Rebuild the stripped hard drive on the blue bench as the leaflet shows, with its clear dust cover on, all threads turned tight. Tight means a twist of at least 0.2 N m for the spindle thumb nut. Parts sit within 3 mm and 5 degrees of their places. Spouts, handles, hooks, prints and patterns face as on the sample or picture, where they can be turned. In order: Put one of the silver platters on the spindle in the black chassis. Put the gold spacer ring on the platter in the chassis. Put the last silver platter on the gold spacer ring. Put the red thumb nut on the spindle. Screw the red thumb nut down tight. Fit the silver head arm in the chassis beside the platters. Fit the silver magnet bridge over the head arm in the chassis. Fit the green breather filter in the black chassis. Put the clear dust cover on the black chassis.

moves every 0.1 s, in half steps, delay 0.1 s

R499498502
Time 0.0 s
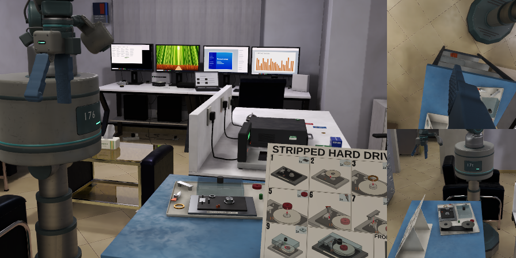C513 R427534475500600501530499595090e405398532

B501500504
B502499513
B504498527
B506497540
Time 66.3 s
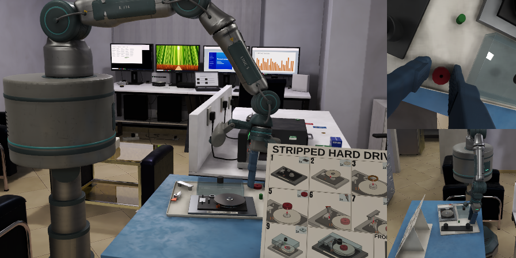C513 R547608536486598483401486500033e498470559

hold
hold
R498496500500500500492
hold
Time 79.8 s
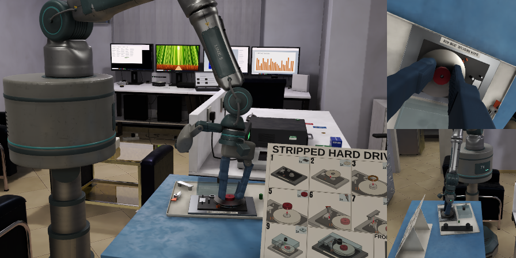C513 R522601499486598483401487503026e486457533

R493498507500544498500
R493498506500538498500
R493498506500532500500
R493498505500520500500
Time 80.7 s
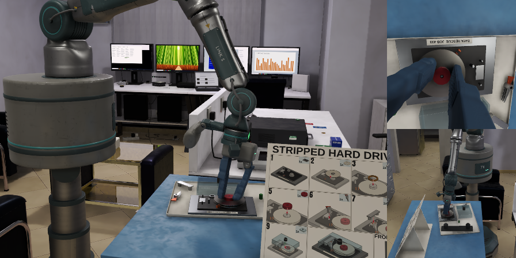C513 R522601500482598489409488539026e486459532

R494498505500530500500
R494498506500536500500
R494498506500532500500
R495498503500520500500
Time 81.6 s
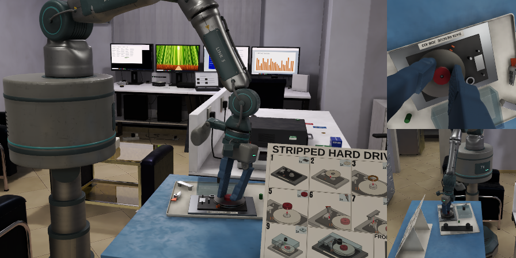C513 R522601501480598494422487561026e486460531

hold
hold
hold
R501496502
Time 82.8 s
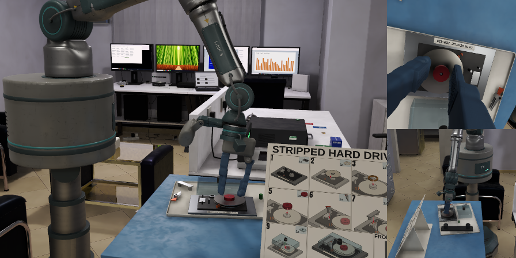C513 R522598499486598485401487509034e486456533

R495498490498436500500
R481500488498470500500
R477504485
R485506478
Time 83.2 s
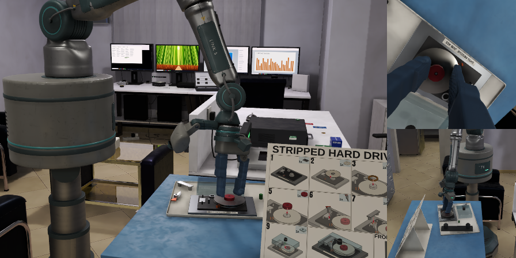C513 R520599496492598480405487472034e484453532

R488504474
R477500478
R469500490
R468500506
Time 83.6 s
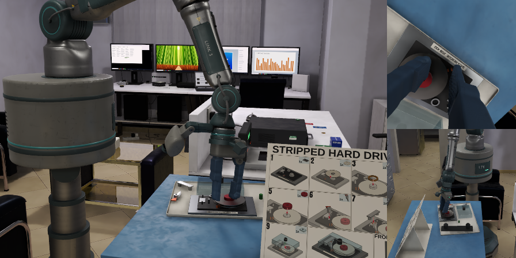C513 R517599492493598481405488472035e483453529

R476500521
R488500532
R502500533
R516500527
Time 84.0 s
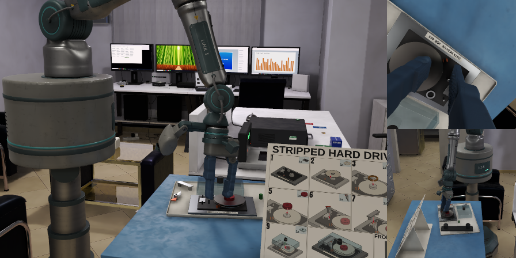C513 R513599496493598480404488473034e482451529

R524500512
R526500496
R521500480
R509500469
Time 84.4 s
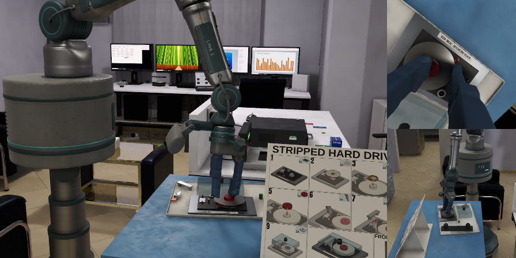C513 R518599497492598480405487473034e484452532

R491500469
R477500476
R471500491
R469500507
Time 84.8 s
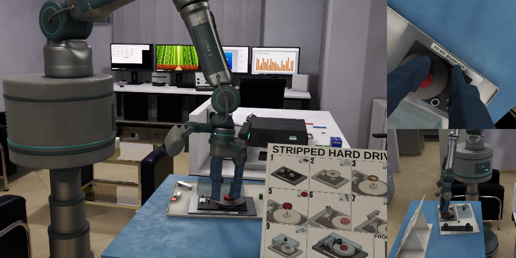C513 R517599492493598481405488473034e482453529

R476500521
R486500532
R503500532
R517500525
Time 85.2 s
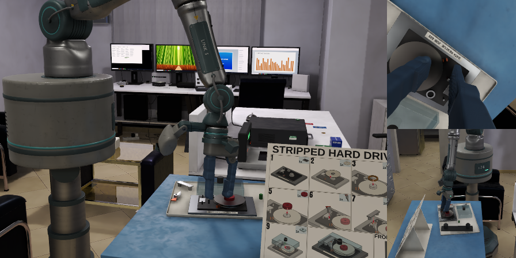C513 R513599496493598480404488473034e482451529

R526500512
R527500498
R521498491
R513492491
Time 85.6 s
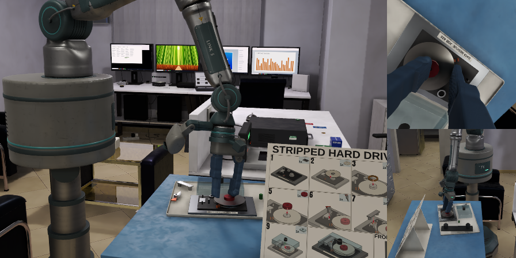C513 R518599497493598480405487473034e484453532

R508490500
R515490508
R516498510
R509508506
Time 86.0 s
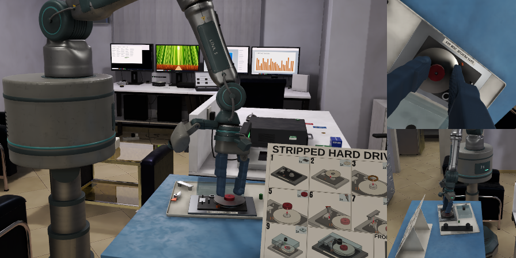C513 R521598497492598480405487473034e484453532

R500510502
R500508502
R500504502500500500484
R500500502
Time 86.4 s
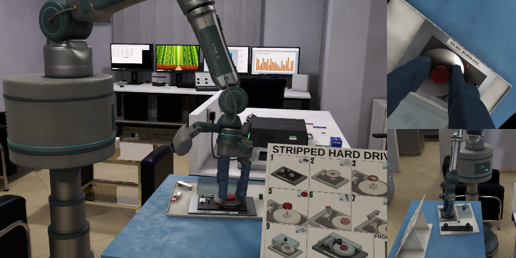C513 R522601498492598480405487473034e486456533

hold
hold
hold
hold
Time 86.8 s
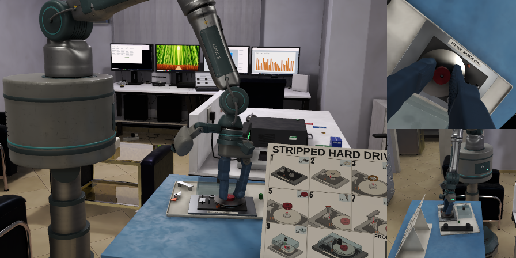C513 R523601498492598480405487473026e486456533

R496500501500500500490
hold
hold
R498500500498498500503
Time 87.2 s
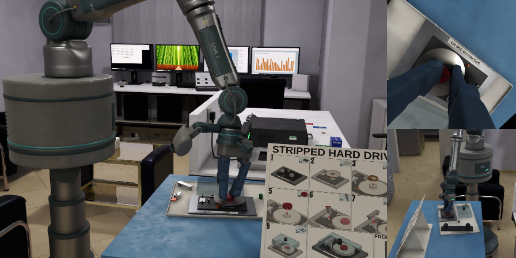C513 R522601498493598481404487473015e486455533

hold
R498498501500500500500
hold
hold
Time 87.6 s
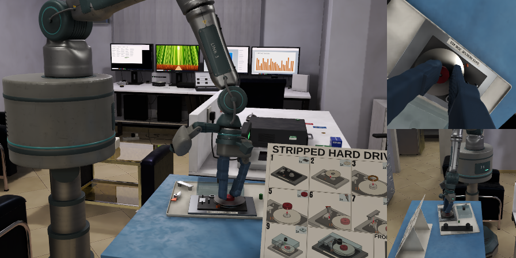C513 R522601498493598481405488473018e485455533

hold
hold
R500496502
R500494502500500500517
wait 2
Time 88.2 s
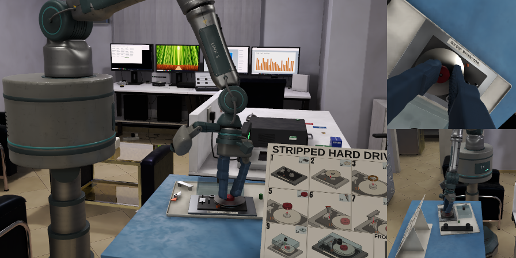C513 R522601498493598481405487473018e485455533

hold
hold
hold
hold
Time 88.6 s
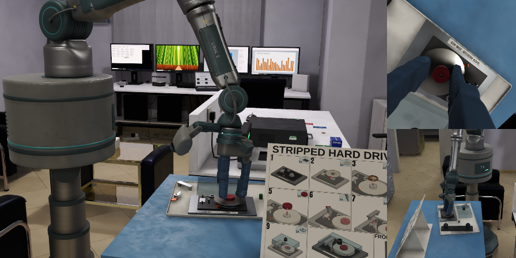C513 R522600498493598481405487473035e485455533

R498500500
R500502500498500500500
R500502500
R500500502
hold
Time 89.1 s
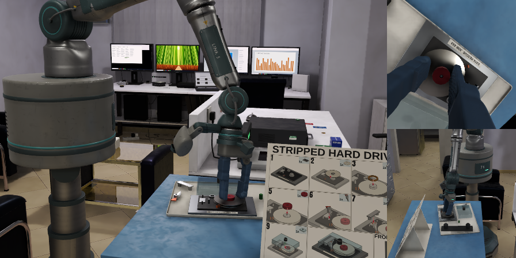C513 R523601498493598480405487473035e486456533

hold
R500498502500500500483
hold
hold
hold
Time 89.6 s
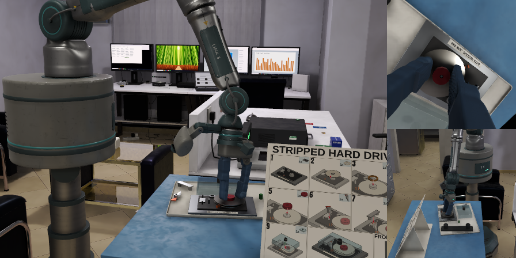C513 R523601498492598480405487473027e486456533

hold
hold
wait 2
R497498505500522498500
R494498507500546498500
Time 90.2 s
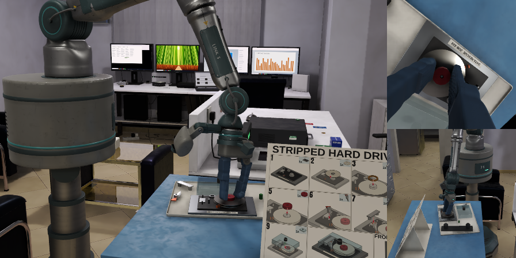C513 R523601498492598480404487474026e486456533

R494500509500554500500
R493502507500554500500
R496502506500552500490
R497504506500546500500
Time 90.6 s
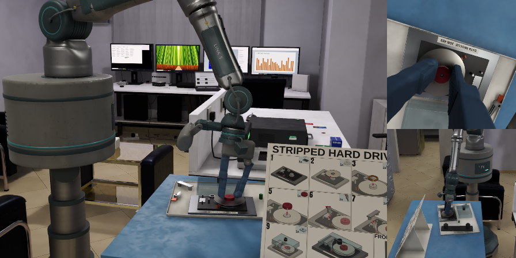C513 R522600499486598484401488512018e486457533

R497502507500540500500
R497502505500528500503
hold
hold
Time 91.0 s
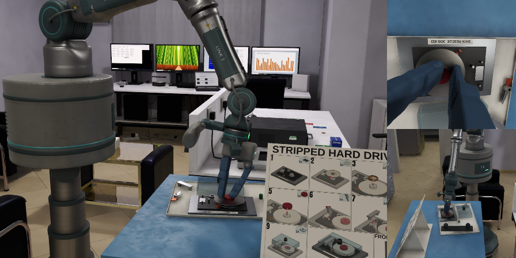C513 R522601500482598488408487536014e487459533

R498498501
hold
hold
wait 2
R496500502500520500500
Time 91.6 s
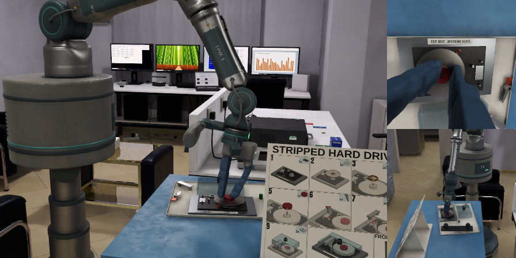C513 R522601500482598488408487536017e487459533

R495502504500538500500
R496504504500540500500
R496504505500534500500
R497504502500520500500
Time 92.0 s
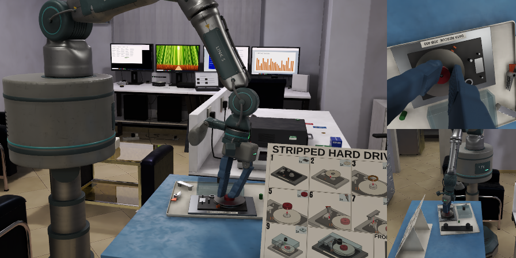C513 R521601501480598493418487556017e487460532

hold
hold
R497500500
R496498501500498500516
R497498500506486495500
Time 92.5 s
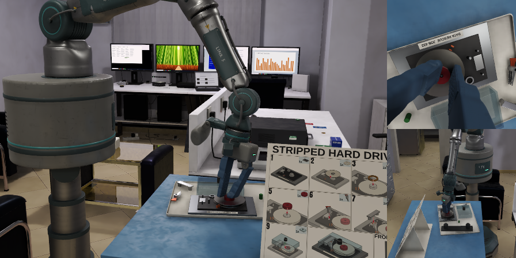C513 R521601501480598494421488560017e486460531

R497500500512472493500
R496504498514466492500
R497502499514466493500
R497500499510480494500
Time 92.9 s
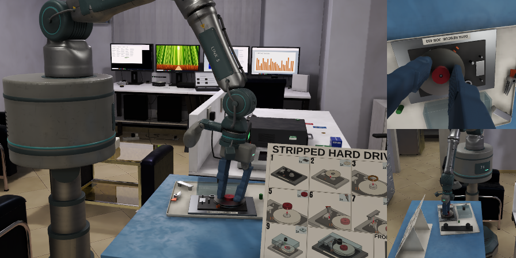C513 R521601501486599499410488543033e485459529

R498500501
R500500500500500500500
hold
hold
